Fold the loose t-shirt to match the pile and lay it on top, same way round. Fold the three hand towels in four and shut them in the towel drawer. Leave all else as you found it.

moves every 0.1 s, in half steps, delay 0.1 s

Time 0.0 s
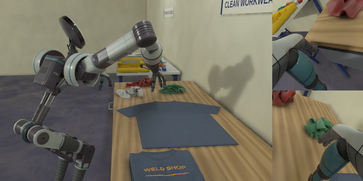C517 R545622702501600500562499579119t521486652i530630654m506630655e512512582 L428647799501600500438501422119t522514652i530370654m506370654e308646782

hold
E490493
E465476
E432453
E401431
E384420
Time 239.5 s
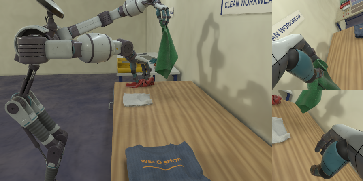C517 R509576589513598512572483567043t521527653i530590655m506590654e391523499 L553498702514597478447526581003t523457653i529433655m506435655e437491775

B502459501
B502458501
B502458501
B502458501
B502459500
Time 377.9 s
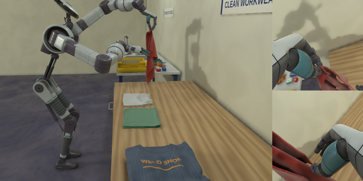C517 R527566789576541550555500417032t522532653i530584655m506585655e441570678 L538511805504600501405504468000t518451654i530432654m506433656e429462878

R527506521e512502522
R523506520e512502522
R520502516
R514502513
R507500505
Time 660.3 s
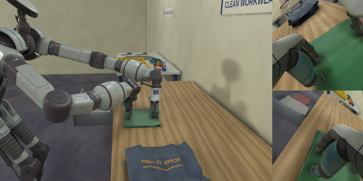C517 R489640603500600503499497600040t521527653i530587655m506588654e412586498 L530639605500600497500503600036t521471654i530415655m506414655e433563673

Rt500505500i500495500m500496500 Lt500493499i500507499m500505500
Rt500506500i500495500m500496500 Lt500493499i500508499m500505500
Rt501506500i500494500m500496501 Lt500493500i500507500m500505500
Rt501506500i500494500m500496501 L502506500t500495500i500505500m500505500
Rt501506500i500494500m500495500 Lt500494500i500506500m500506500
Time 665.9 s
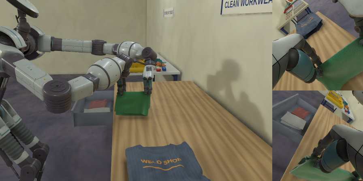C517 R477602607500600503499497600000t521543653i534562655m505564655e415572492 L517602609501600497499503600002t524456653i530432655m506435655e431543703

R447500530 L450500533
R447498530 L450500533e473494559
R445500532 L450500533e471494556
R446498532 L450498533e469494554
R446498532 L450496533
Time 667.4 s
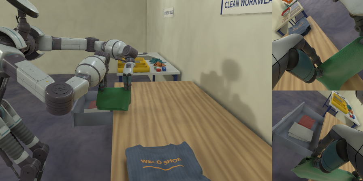C517 R445601626500600503499497600000t521543653i534562655m505564655e416575495 L486601628500600496499504600002t524456653i530432655m506436655e412541737

hold
hold
hold
hold
hold
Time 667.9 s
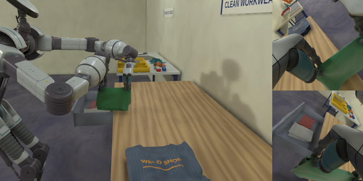C517 R445601626500600503499497600000t521543653i534562655m505564655e416576495 L486601628500600496499504600002t524456653i530432655m506435655e412541737

hold
hold
hold
hold
B500502500
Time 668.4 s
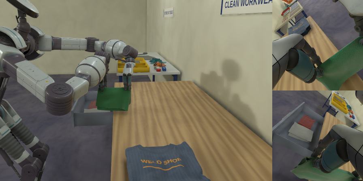C517 R446601626500600503499497600000t521543653i534562655m505564655e416576495 L486601628500600496499504600002t524456653i530432655m506435655e412541737

B499504500
B497507500
B496510500
B495514500
R497500504 B494517500
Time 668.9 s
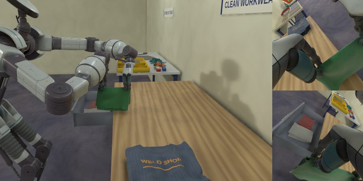C517 R445601629500600504499496600000t521543653i534562655m505564655e415576497 L485601631500600496499504600002t524456653i530432655m506436655e411541739

B493519500
B493521500
B492524500
B491527500
B490529500
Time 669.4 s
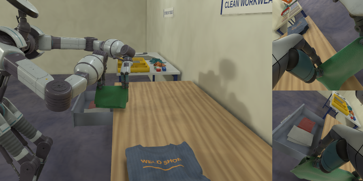C517 R441601639500600504499496600000t521543653i534562655m505564655e411576507 L481601641500600496499504600002t524456653i530432655m506435655e407541749

B489531500
B488533500
B487535500
B487536500
B487538500
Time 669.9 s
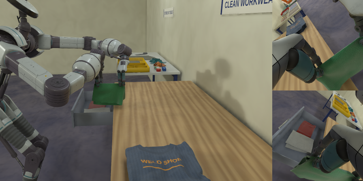C517 R434601655500600503499497600000t521543653i534562655m505564655e404576523 L474601657500600496499504600002t524456653i530432655m506435655e400541765

B487539500
B486540500
B486541500
B485541500
B485542500
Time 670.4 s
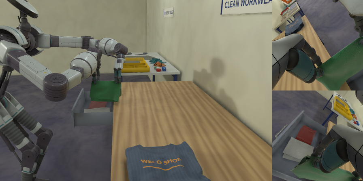C517 R426601675500600503499497600000t521543653i534562655m505564655e396576543 L466601677500600496499504600002t524456653i530432655m506435655e392541785

B485542500
B486542499
B486541499
B486541500
B485540500
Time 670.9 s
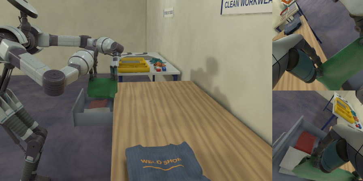C517 R417601696500600503499497600000t521543653i534562655m505564655e387576564 L458601698500600496499504600002t524456653i530432655m506435655e384541806

B486539500
B486538500
B487537500
B488535500
B489533500
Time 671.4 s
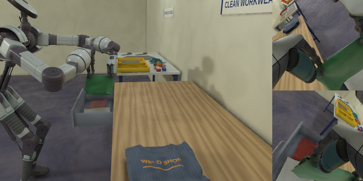C517 R409601716500600503499497600000t521543653i534562655m505564655e379576584 L449601718500600496499504600002t524456653i530432655m506435655e376541826

B489532500
B489530500
B490527500
B491524500
B493522500
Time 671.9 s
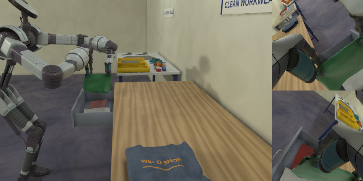C517 R403601732500600503499497600000t521543653i534562655m505564655e373576600 L443601734500600496499504600002t524456653i530432655m506435655e369541842

B494520500
B494517500
B495514500
B496511500
B497508500
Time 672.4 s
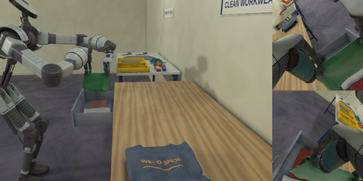C517 R399601741500600503499497600000t521543653i534562655m505564655e369576610 L439601743500600496499504600002t524456653i530432655m506435655e366541851

B498505500
hold
hold
hold
L500500500
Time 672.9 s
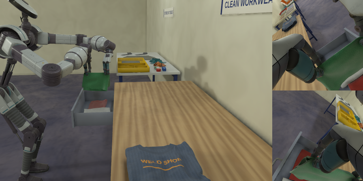C517 R398601744500600503499497600000t521543653i534562655m505564655e368576612 L438601745500600496499504600002t524456653i530432655m506435655e365541854

R500500500
hold
L502500500
hold
hold
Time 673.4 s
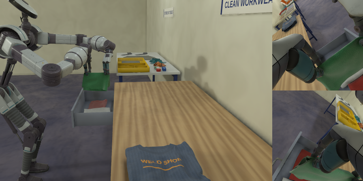C517 R398601743500600503499497600000t521543653i534562655m505564655e368576612 L438601745500600496499504600002t524456653i530432655m506435655e364541854

hold
hold
hold
hold
hold
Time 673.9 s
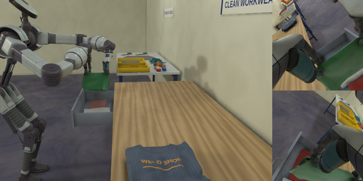C517 R398601743500600503499497600000t521543653i534562655m505564655e368576612 L438601745500600496499504600002t524456653i530432655m506435655e364541854

hold
hold
hold
hold
hold
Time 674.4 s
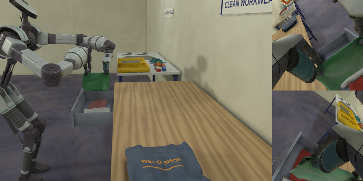C517 R398601743500600503499497600000t521543653i534562655m505564655e368576612 L438601745500600496499504600002t524456653i530432655m506435655e364541854

hold
hold
hold
hold
hold
